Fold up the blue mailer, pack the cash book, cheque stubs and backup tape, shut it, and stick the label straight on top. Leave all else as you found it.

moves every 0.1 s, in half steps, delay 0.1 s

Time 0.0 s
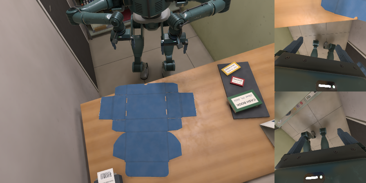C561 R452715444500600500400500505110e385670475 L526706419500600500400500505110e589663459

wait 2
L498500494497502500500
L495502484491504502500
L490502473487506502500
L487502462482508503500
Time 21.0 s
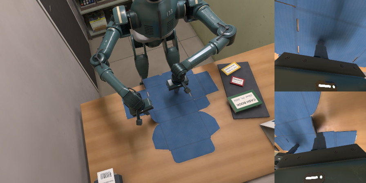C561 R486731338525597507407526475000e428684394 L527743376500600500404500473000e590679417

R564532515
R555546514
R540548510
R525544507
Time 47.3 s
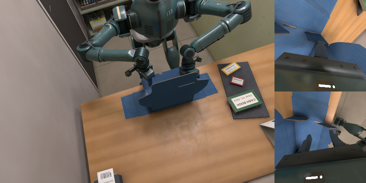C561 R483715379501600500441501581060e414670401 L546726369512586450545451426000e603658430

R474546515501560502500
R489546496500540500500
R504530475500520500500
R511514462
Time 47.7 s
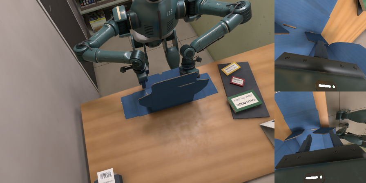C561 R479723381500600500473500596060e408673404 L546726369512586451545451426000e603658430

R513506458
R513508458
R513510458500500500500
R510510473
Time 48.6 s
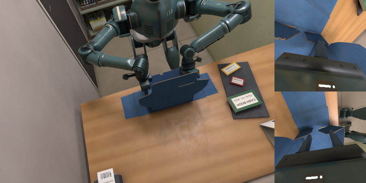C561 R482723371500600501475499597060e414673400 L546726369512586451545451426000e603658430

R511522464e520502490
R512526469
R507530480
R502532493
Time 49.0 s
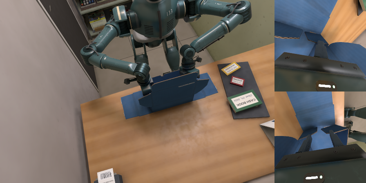C561 R484725364500600501475499597060e418674398 L546726369512586451545451426000e603658430

R501528502
hold
R500516500
hold
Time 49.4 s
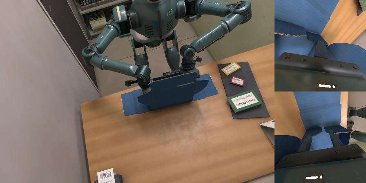C561 R484728364500600500475500597059e419675398 L546726369512586451545451426000e603658430

R500516500500500500494 L504514499503500500540
L502496503506508498500
R498516501500498500500 L500480510509520496500
R497516500500498500500 L498480511511536492500
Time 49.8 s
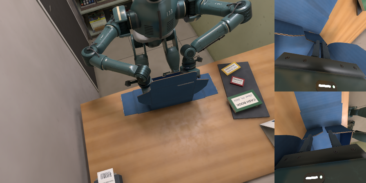C561 R484728363500600499476501597053e418675398 L546725369511587451544451424012e604657431

R497516500498500501500 L499484508513552488500
R497516500498500501500 L499492508515560486500
L499496508516560488500
R497516500500500500500 L499500508516560488500
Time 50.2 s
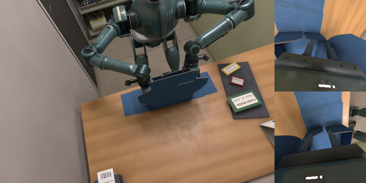C561 R484728363501600497475503597052e417675398 L546722371503590457511457410040e607657434

R499516498498500501500 L499502508515560486500
R499516498498500501500 L500502507515560486500
R497516500498500501500 L500502507515560486500e500506497
R497516500498500501500 L500502507516560488500
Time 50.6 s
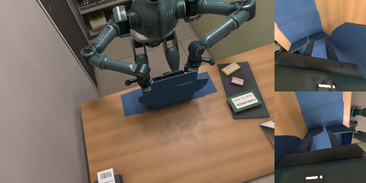C561 R484728363501600495475506597052e417675399 L546721374495595468468468411040e610659434

R497516500498500501500 L499502508516562488500
R497516500498500501500 L499504508516562485500
R497518500498500501500 L499504508516560485500
R497518500500500500500 L499502508515560486500
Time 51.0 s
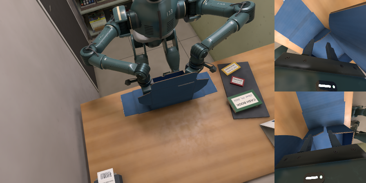C561 R484728363502600492476508597052e416675399 L546721376493598483430482431040e608661432

R497518500500500500500 L500502507515560486500
R497518500500500500500 L500502507516558488500
R498518501500500500500 L499502506514554489500e476496485
L500502503508534494500
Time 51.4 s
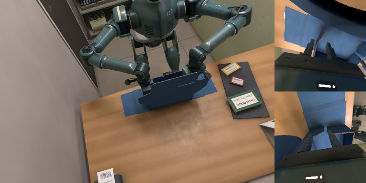C561 R484728362502599490476511596052e416675399 L545722378497600496406496466040e604663429

R498518501
L500502500
hold
hold
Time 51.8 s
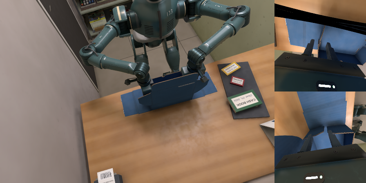C561 R484728362503599489476511596052e415675399 L545722378500600500402500481040e603662428

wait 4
L494538509500496500500
L490574520500492500500
L492594516
L494590505
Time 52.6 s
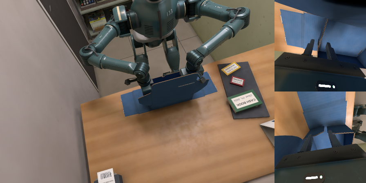C561 R484728362503599489476511596052e415675399 L544729380500600500402500478040e603665427

L497570500
L499544498
L499520498
L499510498
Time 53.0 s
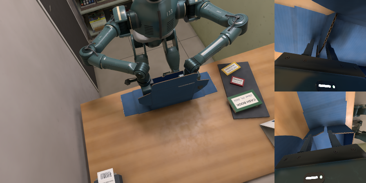C561 R484728362503599489476511596052e415675399 L544743381500600500403500477040e603672425

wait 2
L499512498502500499460
L499514498
L499516498
L503518500
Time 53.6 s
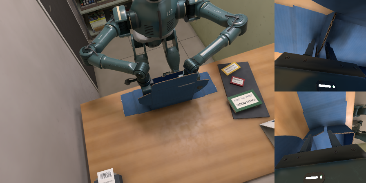C561 R484728362503599489476512596052e415675399 L543743381500600500403500477030e602672425

L504522499
L503526500502500496500
L503528500502500493500
L503532500503500490500
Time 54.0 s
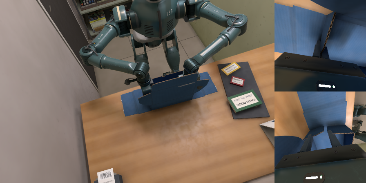C561 R484728362503599489476512596052e415675399 L543743381500600500403500477003e602672425

hold
hold
R488490511512490503460
R475468521520478507460
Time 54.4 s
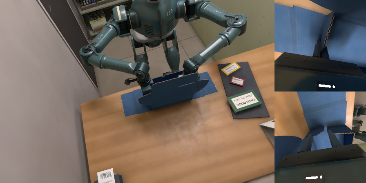C561 R484728362503599489476512596052e415675399 L543743381501600500403501477003e602672424

R460468510516462505460
R448490497511446504460
R439512488505438504500
R441522484503436500500
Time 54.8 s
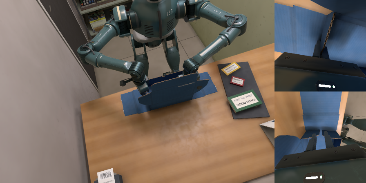C561 R476723365500600500452500588022e412674401 L543743381501600500403501477003e602672424

R442524483501438502500
R441524481501438502500e468506521
R442526483501436502500
R441526481501436502500
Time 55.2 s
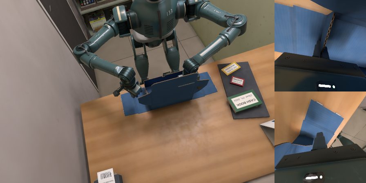C561 R464728362498600500418499557000e405677406 L543743381501600500403501477003e602672424

R442526483501436502500
R442526483501438502500
R442526483501438502500
R447530482501440502500
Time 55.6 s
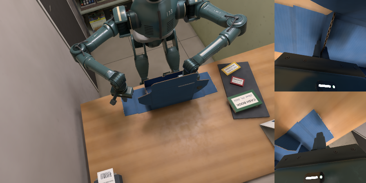C561 R451733359497600500401497514000e398680410 L543743381501600500403501477003e602672424

R459540485501452502500
R473548490500468500500
R489550496500484500500
R499544496500494500500
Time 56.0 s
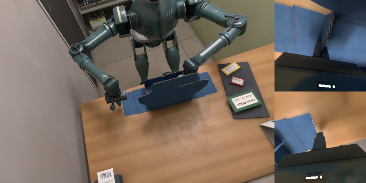C561 R442740357497600499402497480000e395683413 L543743381501600500403501477003e602672424

R503528498
hold
hold
R507504502
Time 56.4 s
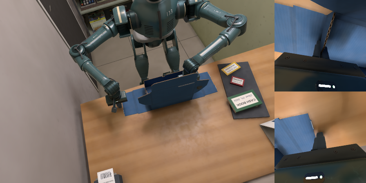C561 R442746357497600499403497477000e395685413 L543743381501600500403501477003e602672424

R512504506
R516504505500502500500
R515502504e505490496
R511492502e503486498
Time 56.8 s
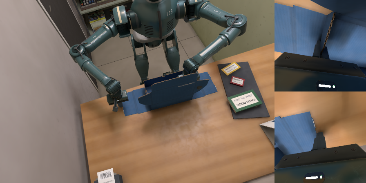C561 R444746358496600499403496477000e395685413 L543743381501600500403501477003e602672424

R511478502e503490498 Le484504489
R516468501
R520462503504498495500
R525462504505498486500
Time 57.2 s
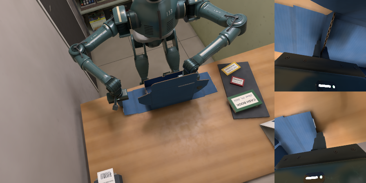C561 R444741359496600498403495478000e395683413 L543743381501600500403501477003e602671424

R531464505506498478500
R534472505509500471500
R536480505509500466500
R538492507510500463500
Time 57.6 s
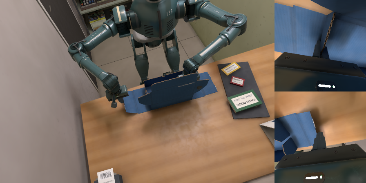C561 R448733359508600502403508478000e394681413 L543743381501600500403501477003e602671424

R540504507510498463500
R543512508509498468500
R543516508506500478500
R534526505502500499500
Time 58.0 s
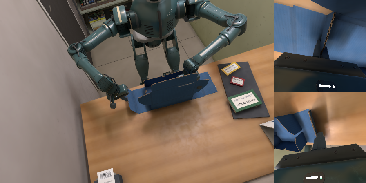C561 R456733361532594507408533479000e393684415 L543743381501600500403501477003e602671424

R520536500496500518500
R509544498494500529500
R503546498492500533500e527494475
R499542496492500533500e527494475
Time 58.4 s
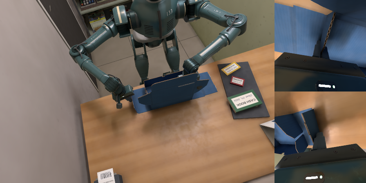C561 R460739362524597506406525478000e396685412 L543743381501600500403501477003e602671424

R498536497494500529500e525494479
R507524500495500521500
R518512501497500512500
R518500501500500497500
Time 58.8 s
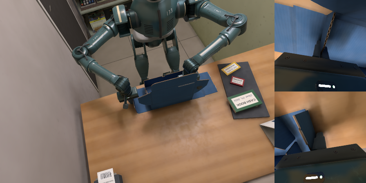C561 R460745362505600501403505478000e400684408 L543743381501600500403501477003e602671424

R514492499505500484500
R517482500507500472500
R521474502508498467500
R525470504508498464500
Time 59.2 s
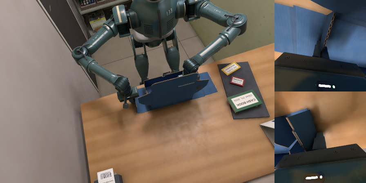C561 R462743363512599503403513479000e399685409 L543743381501600500403501477003e602671424

R531468505508498464500
R539468506508500467500
R544470509507500470500
R549474509507498475500
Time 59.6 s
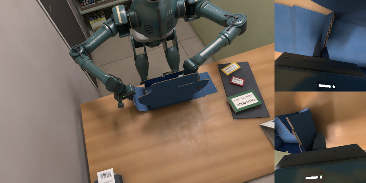C561 R465736363534594508409535479000e395686413 L543743381501600500403501477003e602671424

R547484510506498481500
R532496506
hold
R503500498502500499500
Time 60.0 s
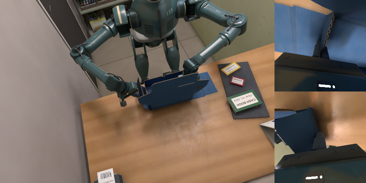C561 R473731365547588511414548480000e396686412 L543743381501600500403501477003e602671424

hold
R500502497
R500502497500500500540
R507500500500500500540
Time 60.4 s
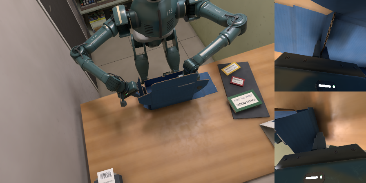C561 R473731365547588511415548481000e396687412 L543743381501600500403501477003e602671424

R514496502502500499540
R513488500502498499540
R510480500500498500533
R524480502
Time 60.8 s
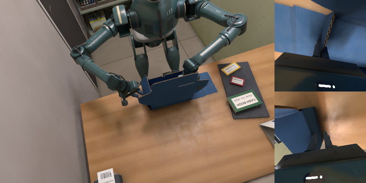C561 R475730366547588511415548481028e396686412 L543743381501600500403501477003e602671424

R542488506500500503500e520486483 Le490510493
R550500507498502507500e528484477
R552506509495502514500
R543516508488502521500
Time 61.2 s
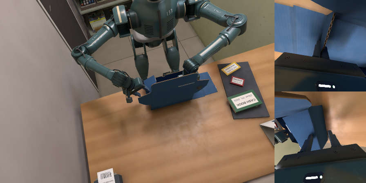C561 R482726367545589510413546480051e400683408 L543743381501600500403501477003e602671424

R532526503481504529500
R522528499478506531500
R512526496474506529500
R504526495470504527500
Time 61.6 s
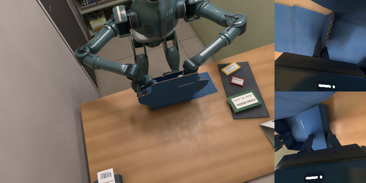C561 R489729369528596498406527478052e408680403 L543743381501600500403501477003e602671424

R502526493468504524500
R498528491466504518500
R493528490464504512500
R482528486464502505500
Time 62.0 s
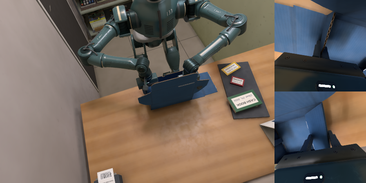C561 R490734368511596474403505477052e412677401 L543743381501600500403501477003e602671424

R471526484464500499500
R461518481471500501500
R458510484480500507500
R456506485490500510500
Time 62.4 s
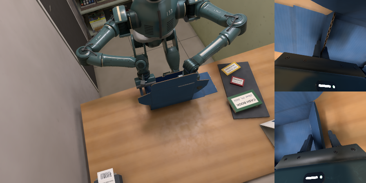C561 R485738366509587451403498477053e407679403 L543743381501600500403501477003e602671424

R456504485496502508500
R456502485
R461500484
R468500487
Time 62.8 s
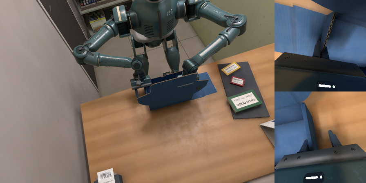C561 R478739365507585447403493476055e402680407 L542743380501600500403500477003e601671424

R474500489499504506500
hold
hold
R486508491499506508506e506494495
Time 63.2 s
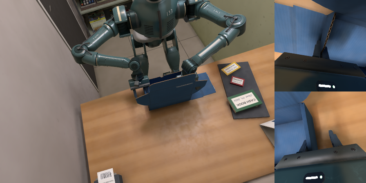C561 R477739365509585447403495475056e400681408 L541743380500600499403500477003e600671424

R491518492e508498491
R493526490e508504491
R491536492
R491542492500504507500
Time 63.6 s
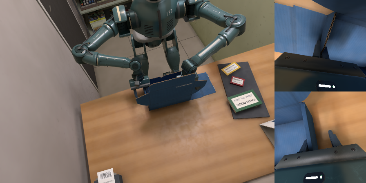C561 R477740365508584447403494476054e401680408 L541743380500600499403500477003e600671423

R491546492
R491544492
hold
R497530490495502506500
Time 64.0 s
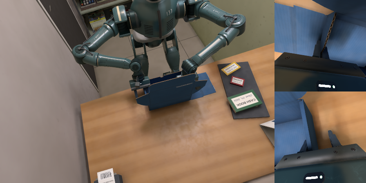C561 R478742365508586449403495476053e402681407 L541743380500600499403500477003e600671424

R504518492495502504500
R512504493494502502500
R515494494494502502500
R512496496494502502500
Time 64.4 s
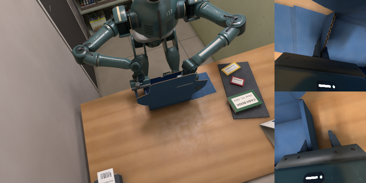C561 R478741365508586450403496477052e402681407 L542743380501600499403501477003e601671424

R506498495496502501500
hold
hold
R500500497
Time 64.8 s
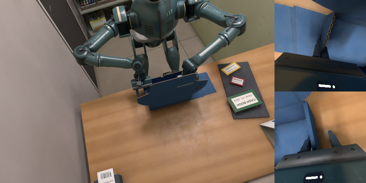C561 R480740365508585448403495477052e404680406 L542743380501600499403501477003e601671424

hold
R502500496
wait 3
R507506500500500500460
R514508499502500499460
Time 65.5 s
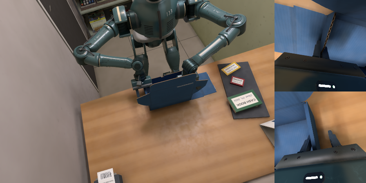C561 R480740365508585447403495478052e404680406 L542743380501600499403501477003e601671424

R517508500502500499460
R514506499500500497465
R510510500 L512528503502500493500
R506514498 L510524503
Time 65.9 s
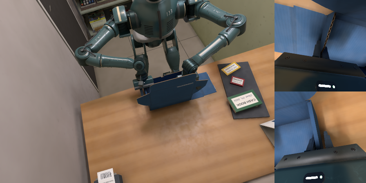C561 R483741365509585448403497477020e406681404 L542743380501600499403501477003e601671424

R503518498 L508518501502500496500
R498522497 L504512499
R498526497 L503508500500500497500
R496528498501502504497 L502504499500500500500
